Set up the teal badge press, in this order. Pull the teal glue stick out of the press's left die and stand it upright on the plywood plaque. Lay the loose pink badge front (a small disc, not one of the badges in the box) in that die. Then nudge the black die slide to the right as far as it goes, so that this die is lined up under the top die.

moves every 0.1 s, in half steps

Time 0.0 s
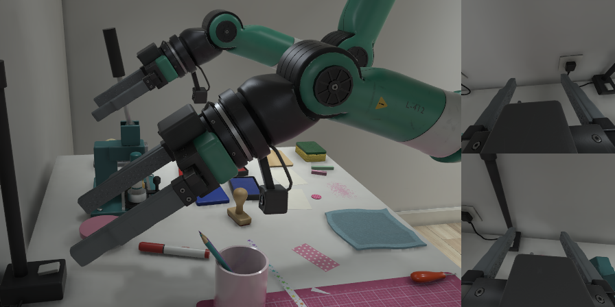C520 R448553437418554480476500597080e557529464 L472553340418554480476500597080e581529367

hold
B496496495
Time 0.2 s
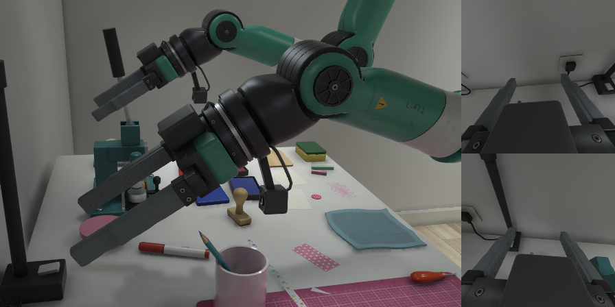C520 R448553437418554480476500597080e557529464 L472553340418554480476500597080e581529367

B487488482
B476477466
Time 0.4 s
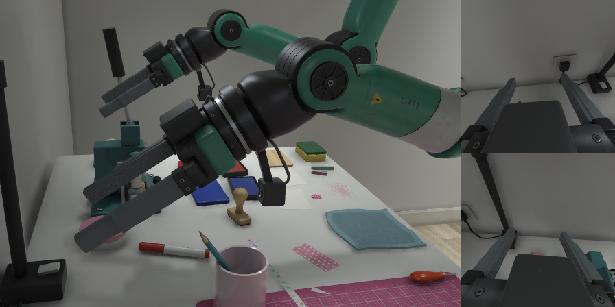C520 R451553445418554483479500598080e560529467 L472553348418554483479500598080e582529370

B467469453
B462465447
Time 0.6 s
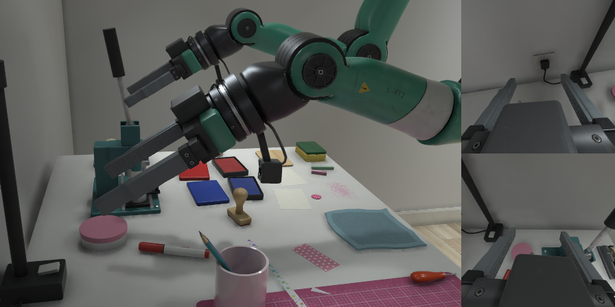C520 R459553465417554489487500599080e568529477 L472553366417554489487500599080e583529378

B464467450
B471473460
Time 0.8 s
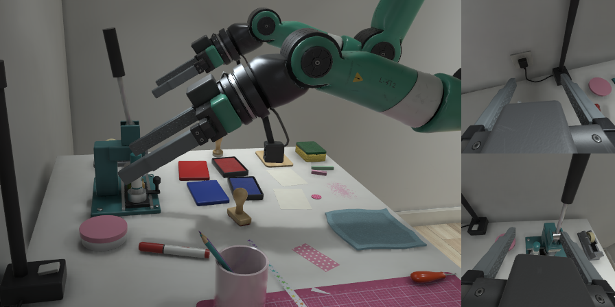C520 R469553484416554495494500600080e578529488 L475553384416554495494500600080e586529389

B483484475
B495493491
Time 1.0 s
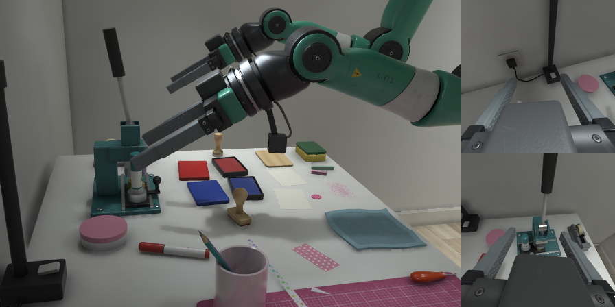C520 R473553491416554497497500600080e585529494 L476553392416554497497500600080e588529394

B504493501
B510485503
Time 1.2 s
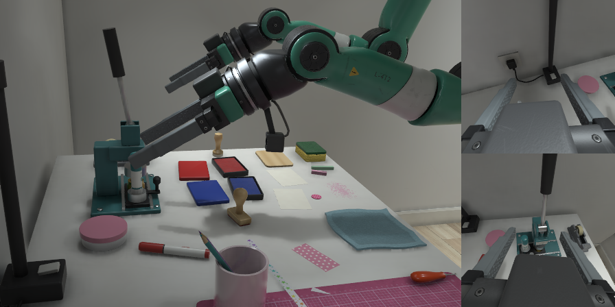C520 R472553492416554497497500600080e584529495 L475553392416554497497500600080e587529395

B515473502
B520463501
